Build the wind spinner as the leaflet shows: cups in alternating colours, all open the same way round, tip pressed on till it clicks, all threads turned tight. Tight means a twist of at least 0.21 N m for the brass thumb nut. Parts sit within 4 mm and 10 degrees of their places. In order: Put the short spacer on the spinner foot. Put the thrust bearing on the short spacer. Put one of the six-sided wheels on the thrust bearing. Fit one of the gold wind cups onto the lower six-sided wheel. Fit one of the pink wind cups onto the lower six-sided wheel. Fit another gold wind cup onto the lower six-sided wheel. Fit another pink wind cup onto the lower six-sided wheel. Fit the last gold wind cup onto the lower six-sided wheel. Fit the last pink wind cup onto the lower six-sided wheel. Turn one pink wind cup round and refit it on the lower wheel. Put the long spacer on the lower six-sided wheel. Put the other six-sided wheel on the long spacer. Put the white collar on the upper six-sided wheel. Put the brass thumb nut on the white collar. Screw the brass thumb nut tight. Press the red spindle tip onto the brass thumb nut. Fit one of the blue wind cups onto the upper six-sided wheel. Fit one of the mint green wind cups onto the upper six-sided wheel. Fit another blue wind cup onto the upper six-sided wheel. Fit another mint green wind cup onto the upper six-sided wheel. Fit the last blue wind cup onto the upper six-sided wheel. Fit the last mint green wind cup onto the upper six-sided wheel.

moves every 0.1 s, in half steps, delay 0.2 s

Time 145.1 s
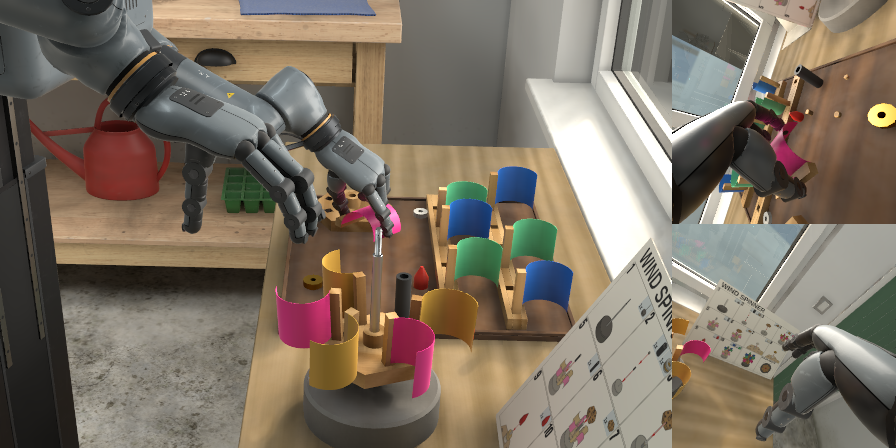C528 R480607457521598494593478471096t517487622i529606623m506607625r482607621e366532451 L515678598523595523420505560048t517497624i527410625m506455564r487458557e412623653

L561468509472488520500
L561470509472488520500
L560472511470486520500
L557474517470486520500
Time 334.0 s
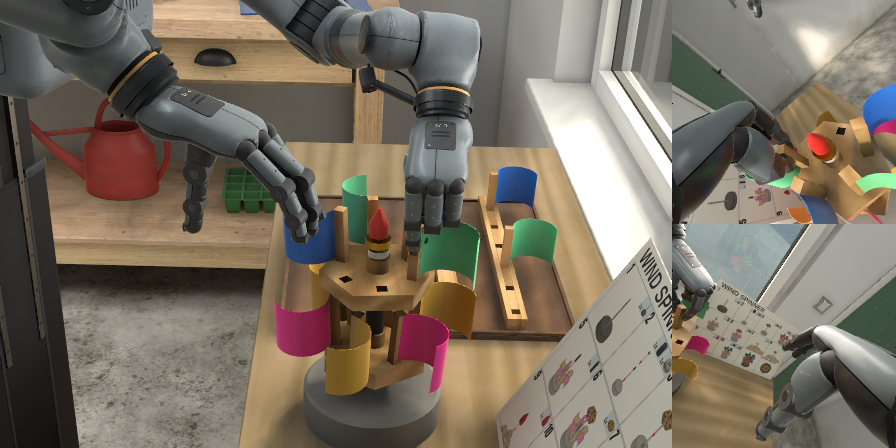C528 R480607457521598494593478471096t517487622i529606623m506607625r482607621e366532451 L525636503501600494506506600000t516465623i524444625m506455563r486457556e495609610

L502500514500466498500
L502500516500466498500
L500500516500466500500
L500500514502464500500
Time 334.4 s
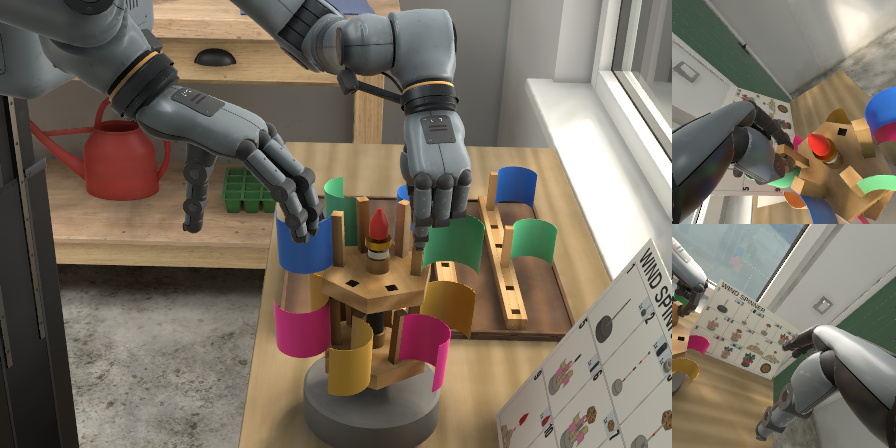C528 R480607457521598494593478471096t517487622i529606623m506607625r482607621e366532451 L526636506502600494479506598000t516465623i524444625m506455563r486457556e492613613

L500500514502464500500
L498500514500466500500
L495500513500466500500
L495502513502466500500
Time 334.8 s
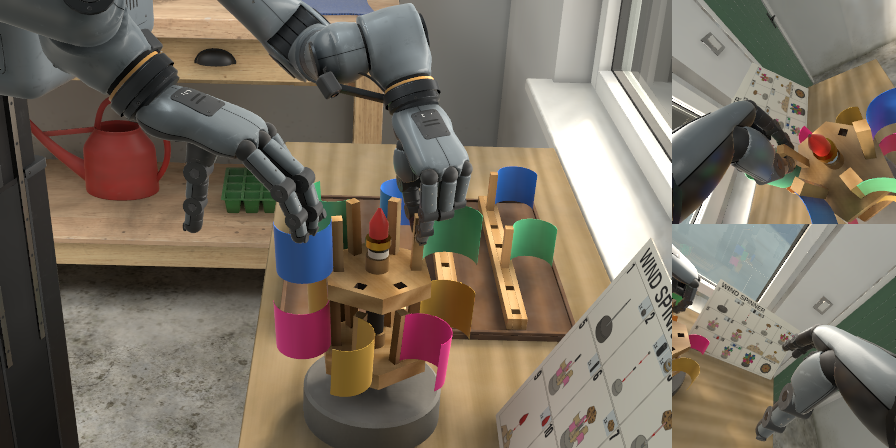C528 R480607457521598494593478471096t517487622i529606623m506607625r482607621e366532451 L526636509504600495456506590000t516465623i524444625m506455563r486457556e488617615

L494500515502466500500
L494500513502468500500
L495500509500474498500
L497500506500482498500
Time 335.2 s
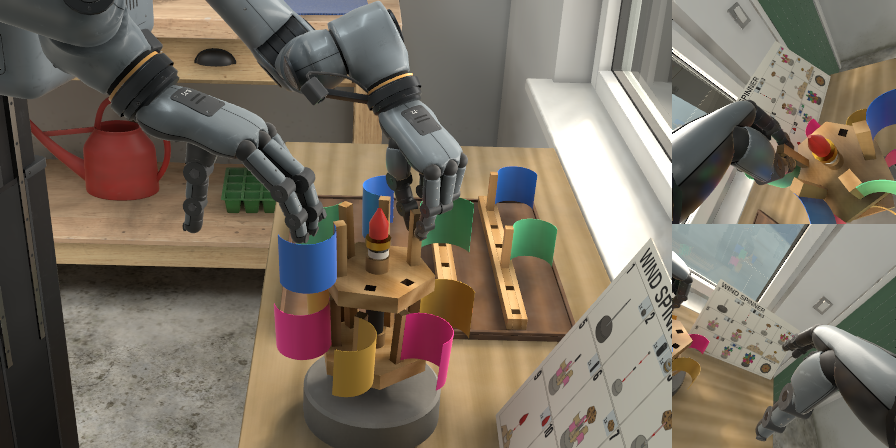C528 R480607457521598494593478471096t517487622i529606623m506607625r482607621e366532451 L525636512504600496432506573000t516465623i524444625m506455563r486457556e484621614

L498500504502492500500
hold
L500500500
hold
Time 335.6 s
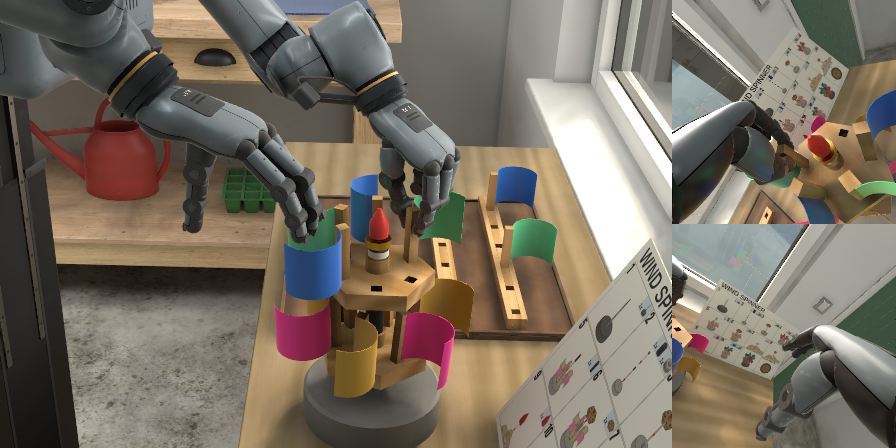C528 R480607457521598494593478471096t517487622i529606623m506607625r482607621e366532451 L524636514506600497422506562000t516465623i524444625m506455563r486457556e482622612

Lt504486496i499514495
Lt501495499i499505499
Lt500501500i500500499
Lt500501500i500499500
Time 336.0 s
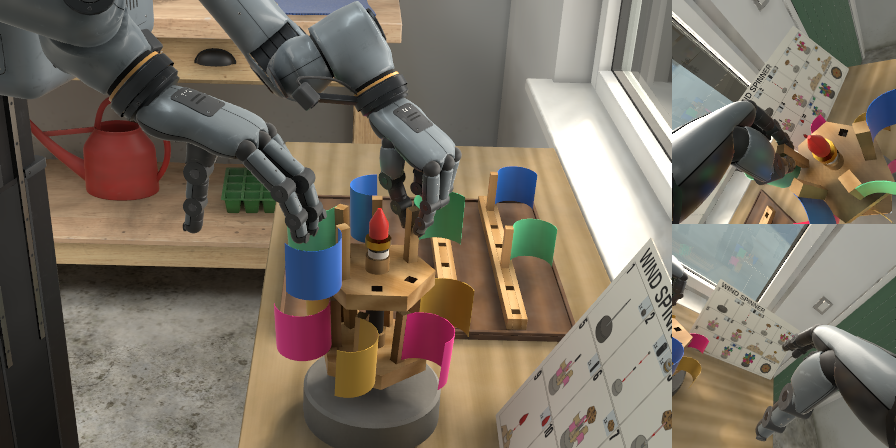C528 R480607457521598494593478471096t517487622i529606623m506607625r482607621e366532451 L524636514505600498422506562000t516465623i524444625m506455563r486457556e482622612

Lt500501500i500498500
Lt500502500i500498500
Lt501506500i501494500m500501502r500501502
Lt501506500i501493500m500501505r500501505
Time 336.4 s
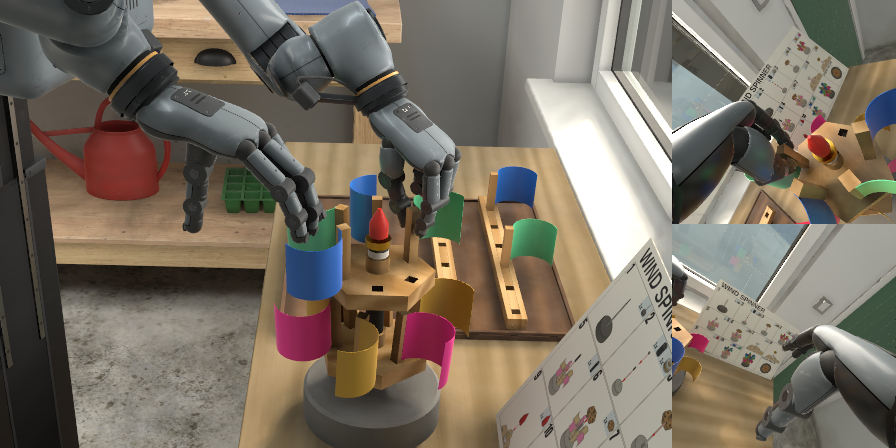C528 R480607457521598494593478471096t517487622i529606623m506607625r482607621e366532451 L524636514506600498422506562003t516467623i524442625m506455563r486457556e482622612

Lt500504500m500500506r500501505
Lt500501500i500498500m500500506r500501505
L500498500m500500506r500501505
L500490500m500501505r500501504
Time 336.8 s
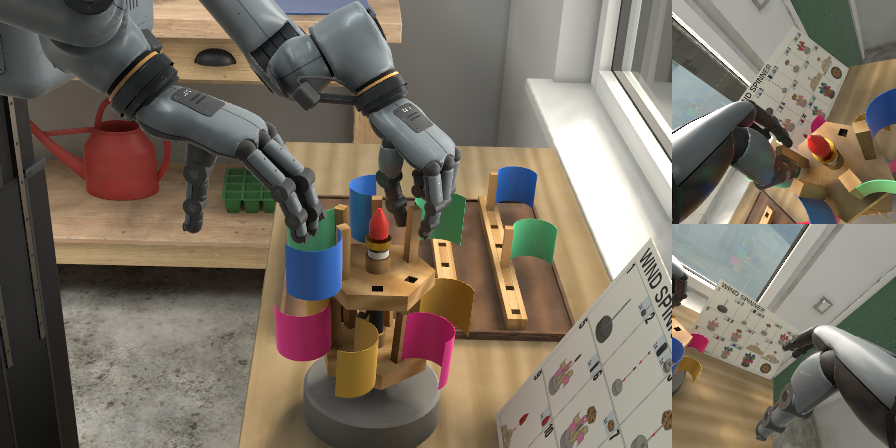C528 R480607457521598494593478471096t517487622i529606623m506607625r482607621e366532451 L524636514506600498422506562011t517473623i525435625m506456568r487458560e482622612

L500478500r500501503
L500464500
L500452504
L509446523500504500500
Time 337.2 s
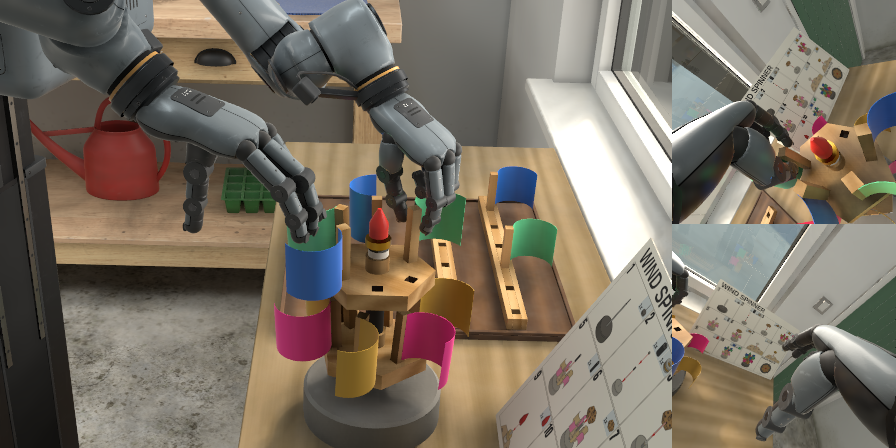C528 R480607457521598494593478471096t517487622i529606623m506607625r482607621e366532451 L524634514506600498422506562011t517473623i525434625m506456574r487459565e482622612

L518450546500508502500
L529474571500510502500
L535504588498512500500
L536522596498512500500
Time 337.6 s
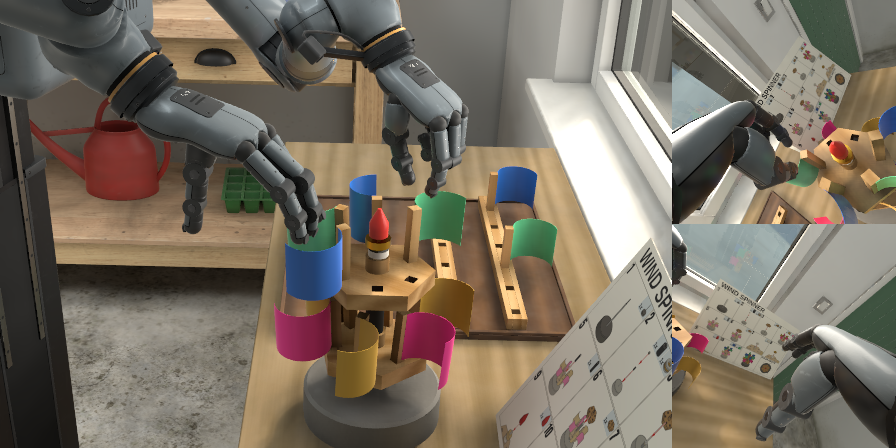C528 R480607456521598494593478471096t517487622i529606623m506607625r482607621e366532451 L526623519505600497424506565011t517473623i525434625m506457575r487460566e485620613

L536530594500512500500
L535536590500510502500
L535540588500510502500
L533540589500510500500
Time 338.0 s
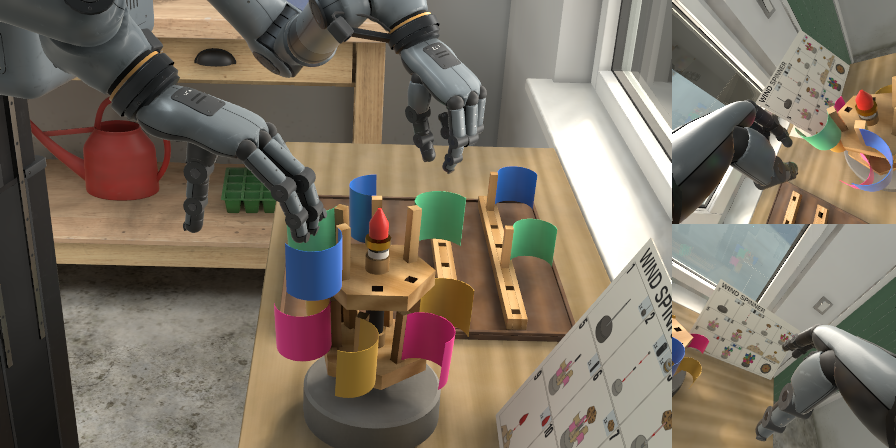C528 R480607457521598494593478471096t517487622i529606623m506607625r482607621e366532451 L534626539505600496430506572011t517473623i525434625m506457575r487460566e480620631

L533540591500510500500
L535540590500510500500
L535540590500510500500
L535540590500510502500
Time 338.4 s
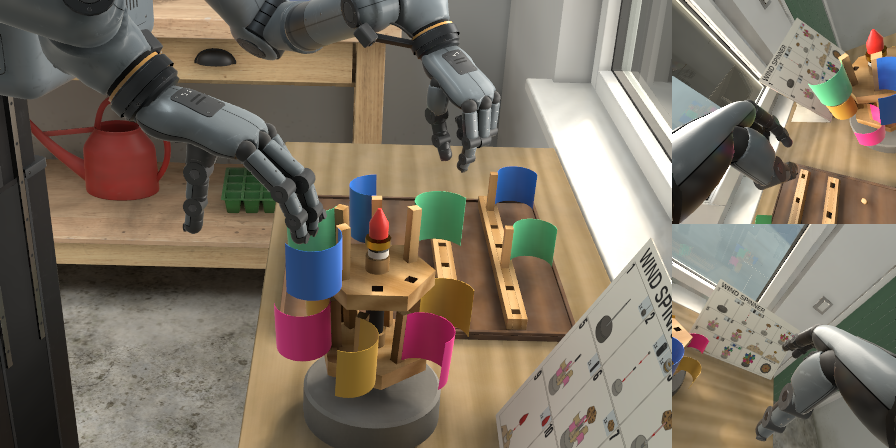C528 R480607457521598494593478471096t517487622i529606623m506607625r482607621e366532451 L541635559504600496436506577011t517473623i525434625m506457575r487460566e472619646

L535540588498510502500
L535540588498510500500
L533540591500510500500
L533538591500510500500
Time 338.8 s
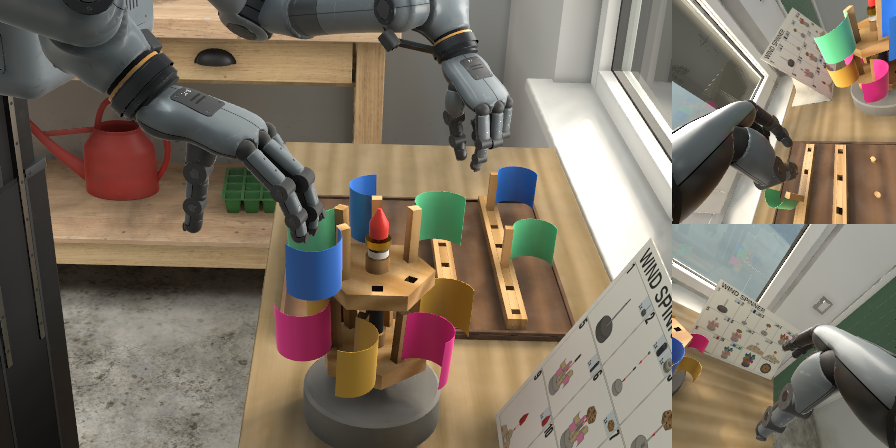C528 R480607457521598494593478471096t517487622i529606623m506607625r482607621e366532451 L549644579502600495443506582011t517473623i525434625m506457575r487460566e467615656

L535540590500510500500
L535540590500510500500e506492503
L535538590500510500500e514494498
L535540588500512500500
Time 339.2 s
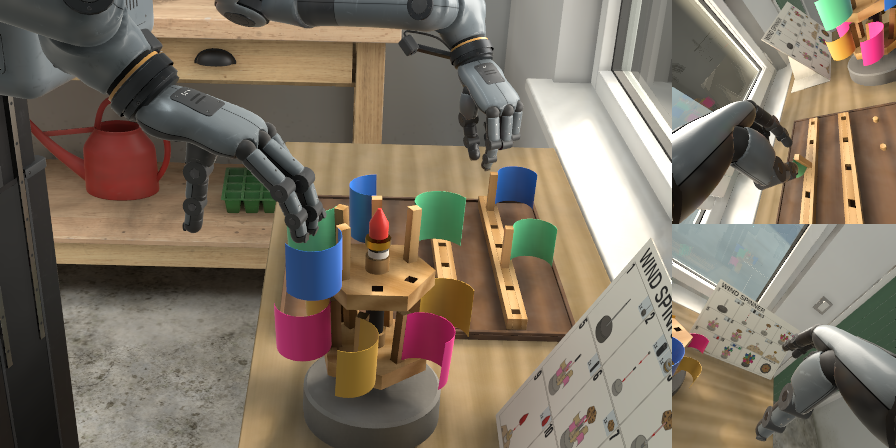C528 R480607457521598494593478471096t517487622i529606623m506607625r482607621e366532451 L557653599502600494450506586011t517473623i525434625m506457575r487460566e465611661

L535540588502512500500
L535538590502510500500
L535538588502510502500
L529532573500510502500
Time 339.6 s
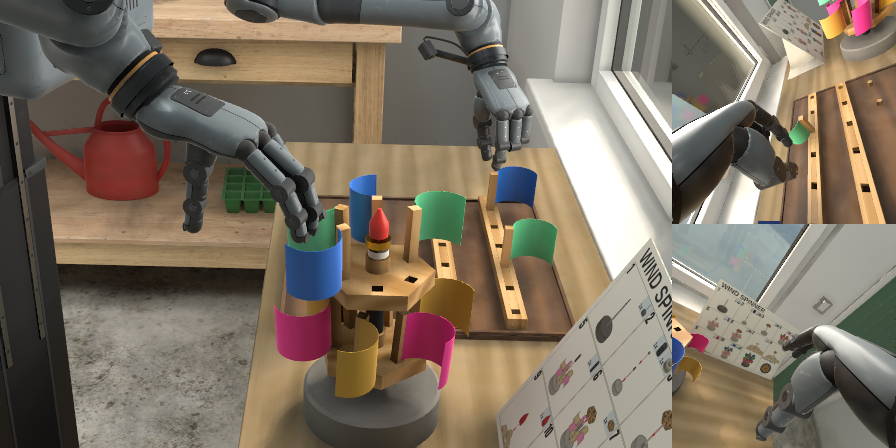C528 R480607457521598494593478471096t517487622i529606623m506607625r482607621e366532451 L565662619501600493457507590011t517473623i525434625m506457575r487460566e469609660

L521524554500508500500
L510512531
hold
L498500502
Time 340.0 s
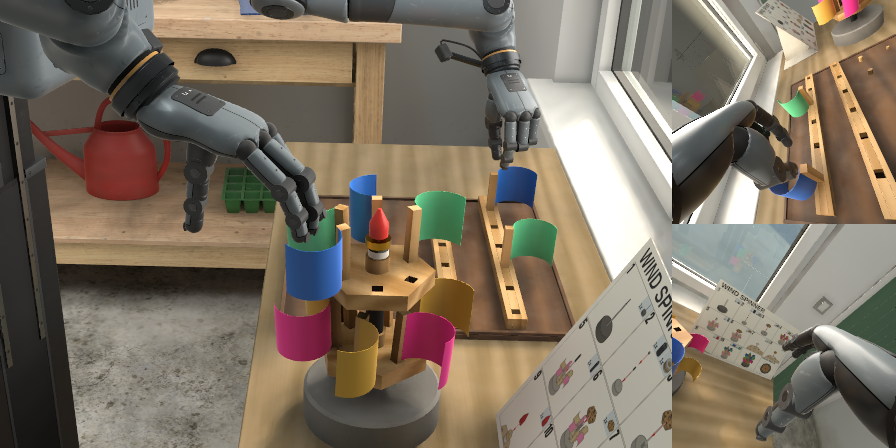C528 R480607457521598494593478471096t517487622i529606623m506607625r482607621e366532451 L571669635500600493464507593011t517473623i525434625m506457575r487460566e479606654

hold
L500504500
L492518501502498500500
L486532500
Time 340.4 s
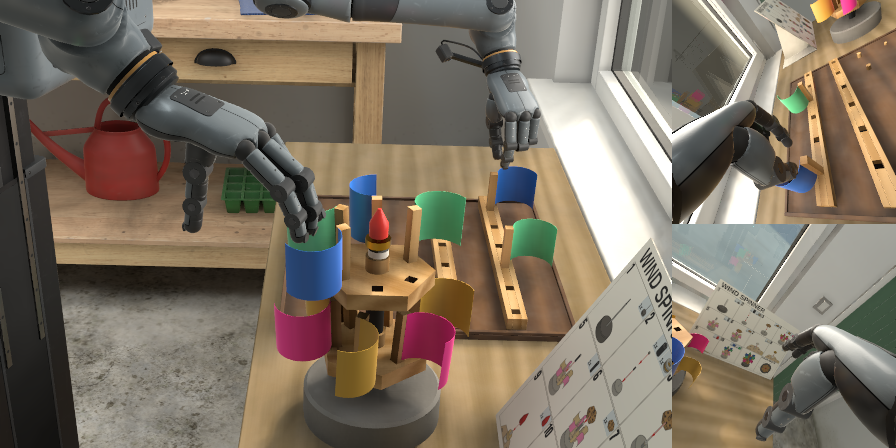C528 R480607457521598494593478471096t517487622i529606623m506607625r482607621e366532451 L571669636500600493464506593011t517473623i525434625m506457575r487460566e480605654

L488536499
L494534501t500498500i500504500
L498532500t500496500i499506500
L500530500t500496500i499506500
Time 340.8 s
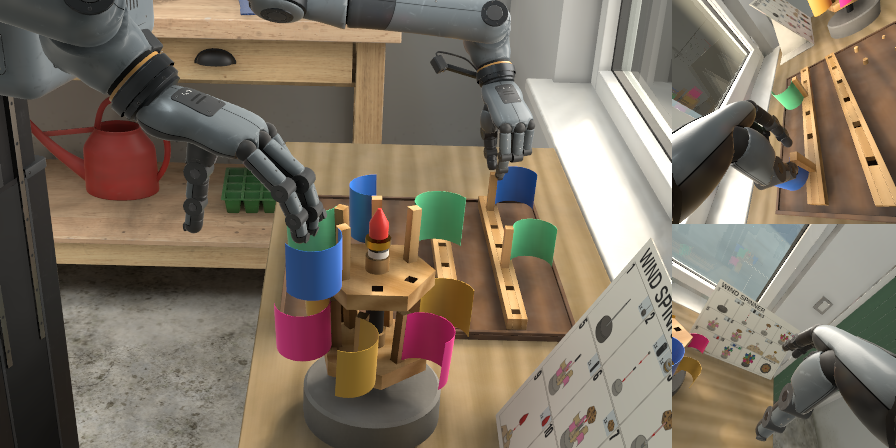C528 R480607457521598494593478471096t517487622i529606623m506607625r482607621e366532451 L569674636500600494464506593011t517473623i525434625m506457575r487460566e478608654

L502518500t500496500i499506499
Lt500496500i499506499
Lt500496500i500502500
Lt500498500i500500499
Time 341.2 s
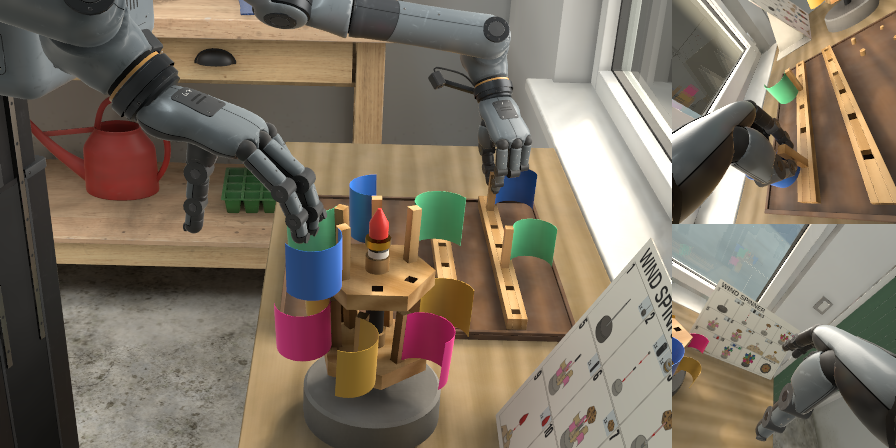C528 R480607457521598494593478471096t517487622i529606623m506607625r482607621e366532451 L569681636500600494464506593004t517469623i525440625m506457575r487460566e480609651

Lt501495498i500507497
L500500500t502488496i499514494m500500497r500500497
Lt502484494i498519492
L498496500m500500497r500500497
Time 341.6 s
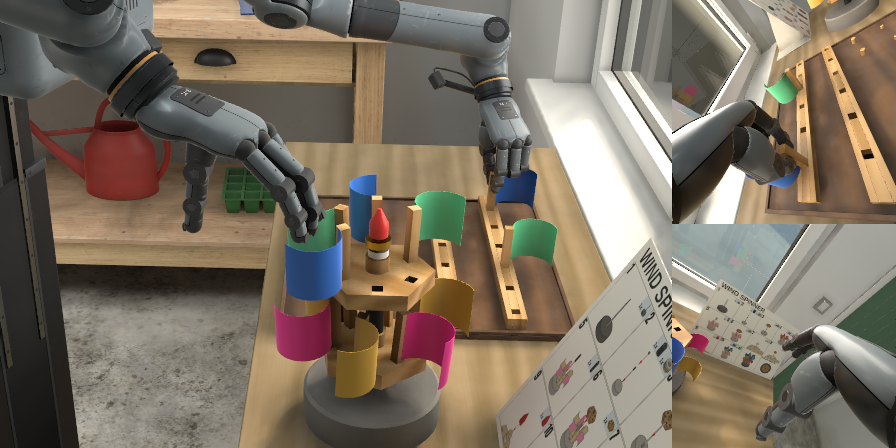C528 R480607457521598494593478471096t517487622i529606623m506607625r482607621e366532451 L569681636500600494464505593000t517466623i524442624m506456574r487460566e480609651

L498492500t502490497i499512496m500500497r500500497
L498490502t502495499i499507498m500500497r500500497
L498488500m500500497r500500497
L500484500t502494498m500500497r500500497
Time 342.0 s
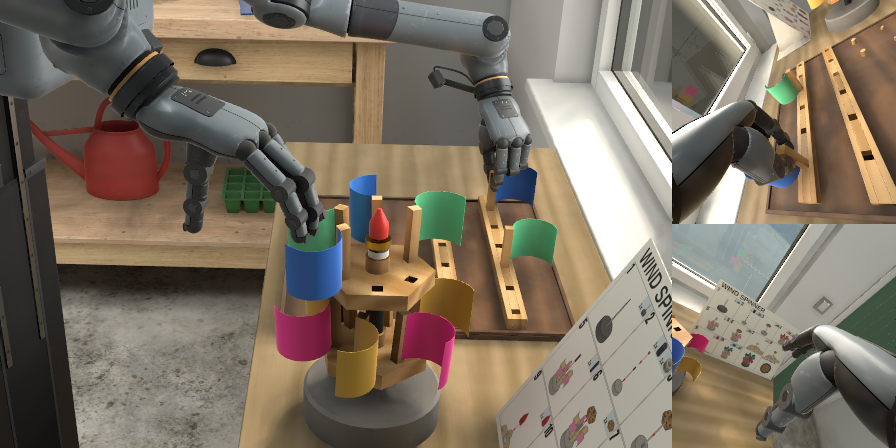C528 R480607457521598494593478471096t517487622i529606623m506607625r482607621e366532451 L569680636500600494463505593000t516466623i524444625m506456570r487460562e479609651

L500476500t502491497i499509496m500500497
L498470500t502493498i500507497m500500497r500499498
L498460498m500500497
L494444487500502500500m500499498r500499499
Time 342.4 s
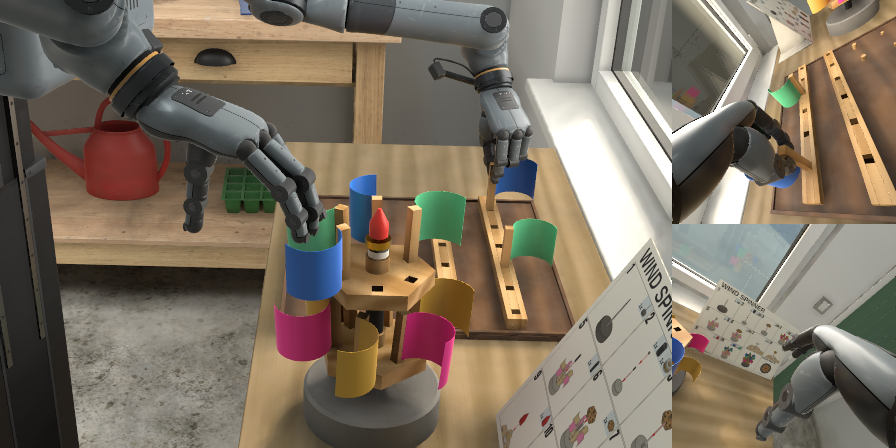C528 R480607457521598494593478471096t517487622i529606623m506607625r482607621e366532451 L569676636500600494464505593000t516466623i524444624m506456566r487460559e478608653

L487430473500506502500r500499499
L476426455500508500500t502492498r500499499
L466432438498508500500t502490497i499510496r500499499
L459440426498508500500t502488497i499511496e475492525
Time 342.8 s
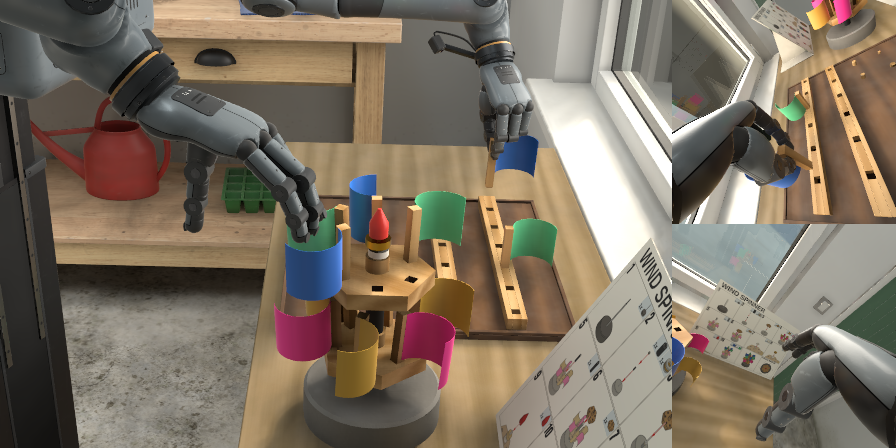C528 R480607457521598494593478471096t517487622i529606623m506607625r482607621e366532451 L567665634500600495465505594000t516466623i524444624m506456564r487458557e474606658

L458448422500508500500t503487496i499513495
L456454421500510502500t503485495i499515494
L456458419498510502500t504484495i499517493
L456460417498508500500
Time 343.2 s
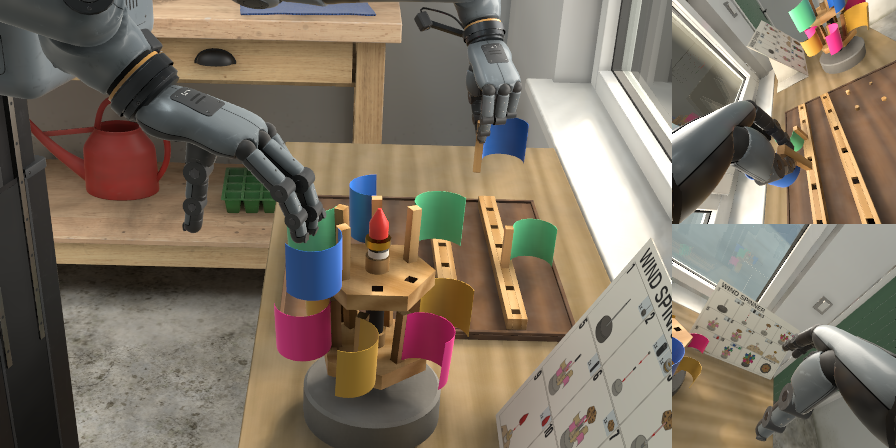C528 R480607457521598494593478471096t517487622i529606623m506607625r482607621e366532451 L559651618501600495471505596000t516466623i524444624m506455564r486457556e468605664

L456460417498508500500
L458460417498510500500t504484494i499516493
L457458415500510500500t504486495i499513494
L459460414500508500500t503492498i499508497
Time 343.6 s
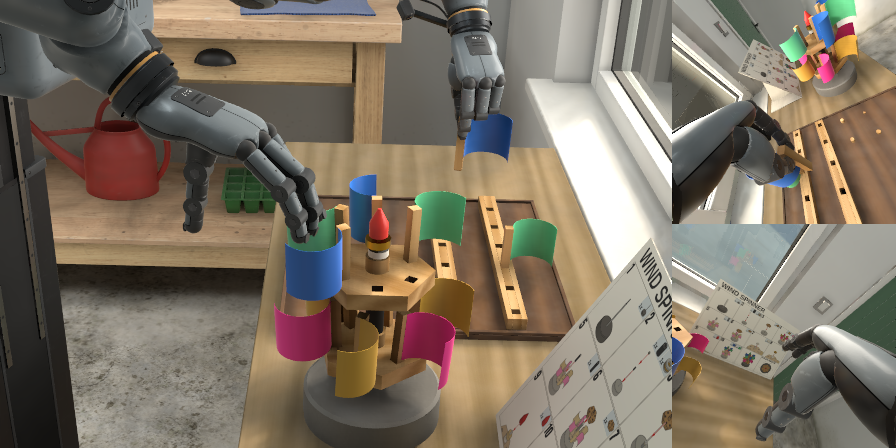C528 R480607457521598494593478471096t517487622i529606623m506607625r482607621e366532451 L548641597500600495478505598000t516466623i524445624m506455564r486457556e467605665

L463460414498508500500t503494498i499506497
L467460411498510500500
L469458409500510500500
L473458411500508500500i499507498
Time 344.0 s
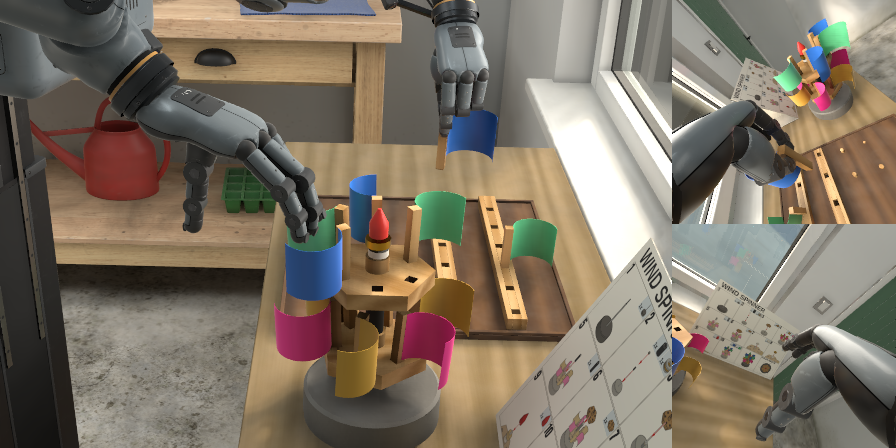C528 R480607457521598494593478471096t517487622i529606623m506607625r482607621e366532451 L539632578500600495485505599000t516466623i524444624m506455564r486457556e471605662

L475460410498508500500
L477458408498508500500
L479458408500508500500
L483460407500508500500
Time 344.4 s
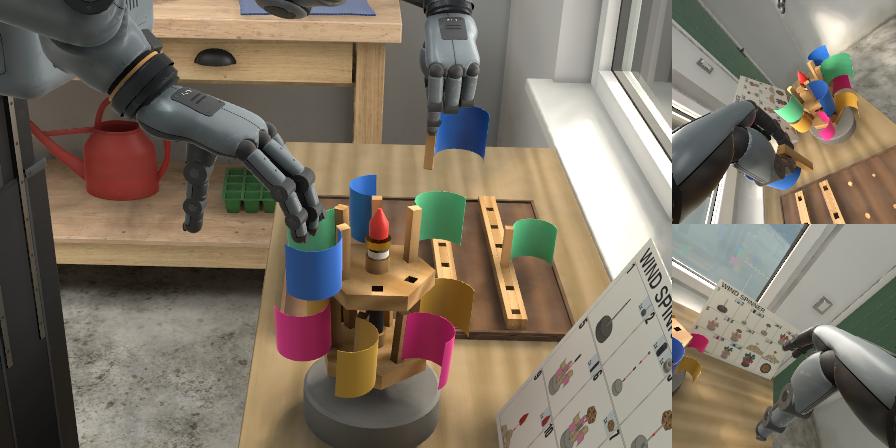C528 R480607457521598494593478471096t517487622i529606623m506607625r482607621e366532451 L533623558500600495492505600000t517466623i524444625m506455564r486457556e481605653

L485460407498510500500
L487460407498510498500t502491498i499509497
L486460405500508498500t502493498i499507497
L486468405500508498500t502491498i499509497
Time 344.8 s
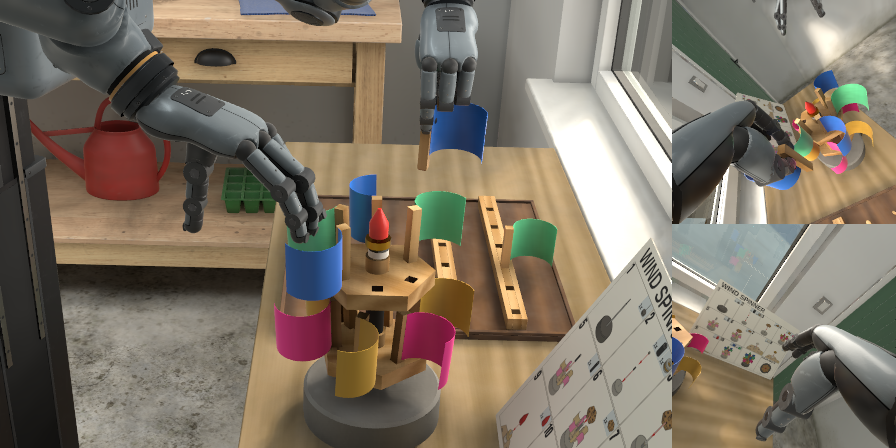C528 R480607457521598494593478471096t517487622i529606623m506607625r482607621e366532451 L529614537499600495499505600000t517466623i524444625m506455564r486457556e493603638

L486480403498508498500t502489497i499511496
L484502405498510500500t503488496i499512495
L485528413498510500500t503486496i499514494
L490560433498508498500t504484495i499516493
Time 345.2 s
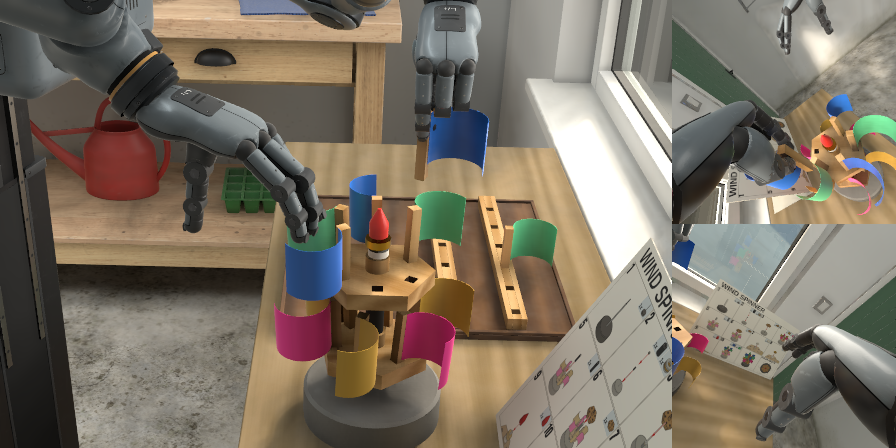C528 R480607457521598494593478471096t517487622i529606623m506607625r482607621e366532451 L526608518500600495504505600000t516466623i524444625m506455564r486457556e501599620

L493582457498506498500
L498580480t504484494
L499566494498502498500
L500536500t504486496i499514494
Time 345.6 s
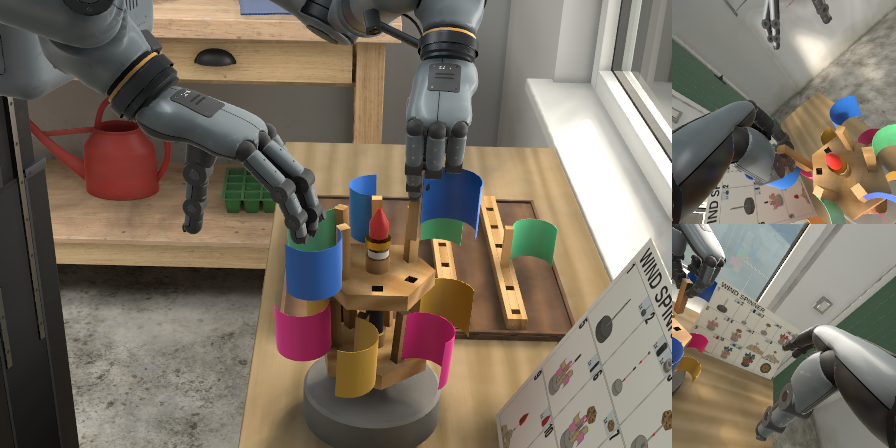C528 R480607457521598494593478471096t517487622i529606623m506607625r482607621e366532451 L524622502499600495512505599000t516466623i524444625m506455564r486457556e501601608

L500512502500500500500t503492498i499508497
Lt503494498i499507497
Lt503493498
L500500500
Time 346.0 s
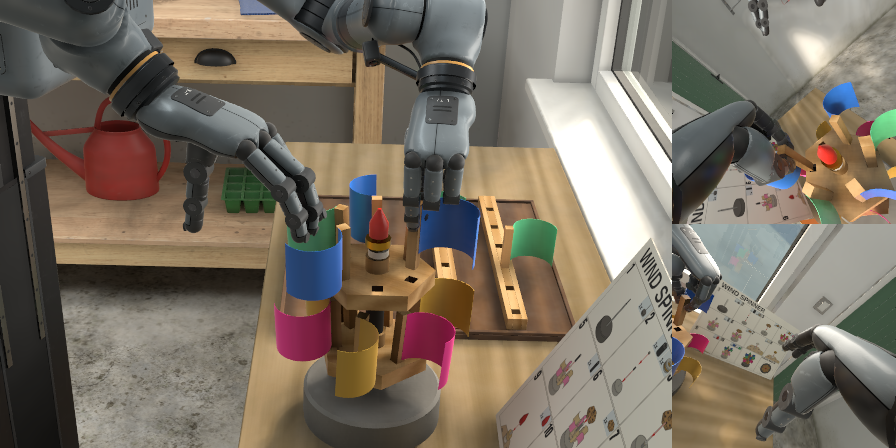C528 R480607457521598494593478471096t517487622i529606623m506607625r482607621e366532451 L524628502499600495512505599000t516466623i524444625m506455564r486457556e499604608

L500506500498508498500
L498510500498516498500
L498510498498518500500
L498510498498516500500
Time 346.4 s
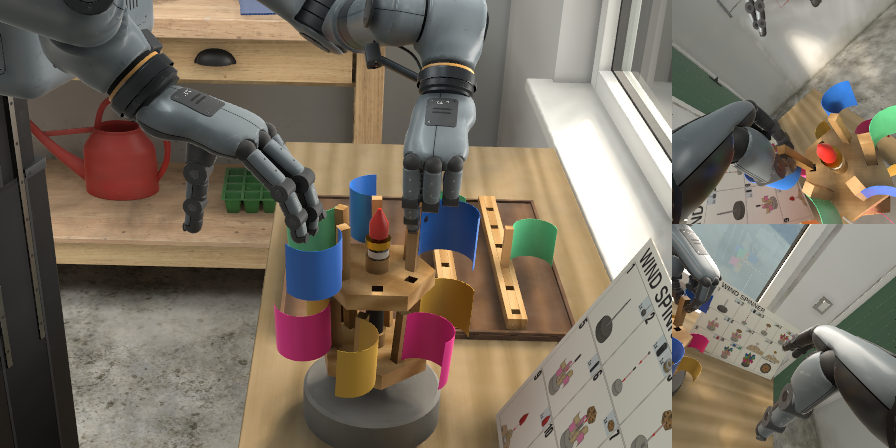C528 R480607457521598494593478471096t517487622i529606623m506607625r482607621e366532451 L524629502500600494516506599000t517467623i524444624m506455564r486457556e499604608

L498510500
L498508500498500500500
L500506500500494500500
L500504502500488500500
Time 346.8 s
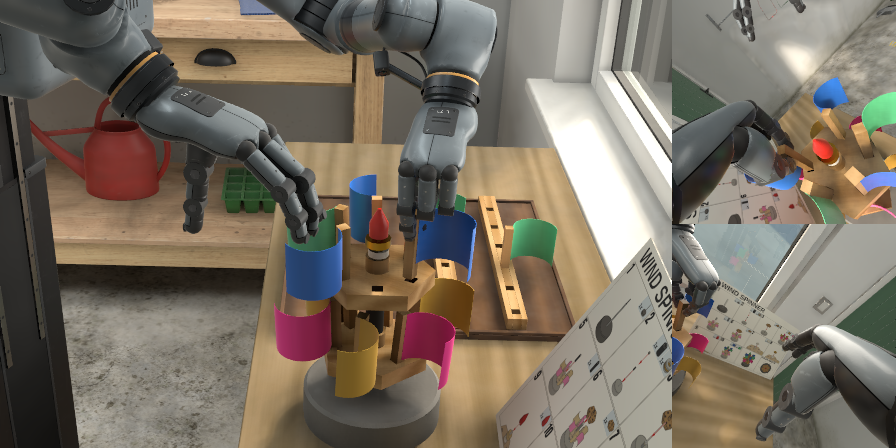C528 R480607457521598494593478471096t517487622i529606623m506607625r482607621e366532451 L523631501499600493525507597000t517467623i524444624m506455564r486457556e499604607

L500504502500486500500
L500506500500488500500
L500510500500498500500
L498516500500506500500t502491498i499509497
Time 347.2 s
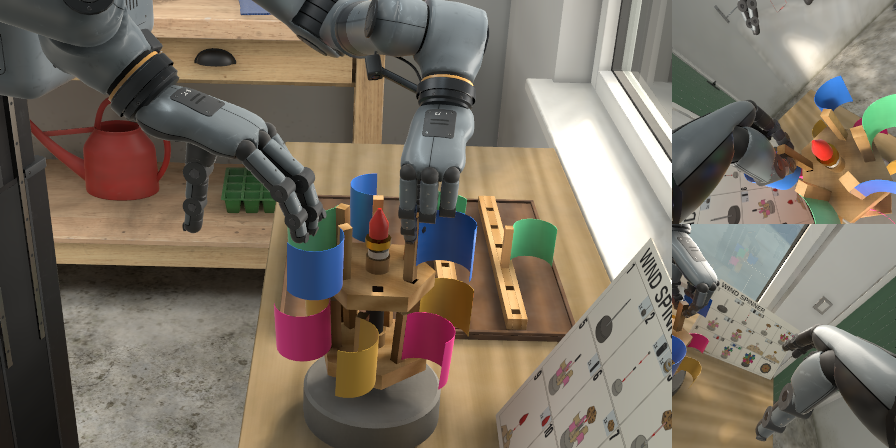C528 R480607457521598494593478471096t517487622i529606623m506607625r482607621e366532451 L524632501500600493517507598000t517466623i524444624m506455564r486457556e498605608

L500520502500508500500t502489497i499510496
L502518502t502487496i499512495
L502512504500494500500t503486496i499514494
L503504506502484500500t504485495i499515493
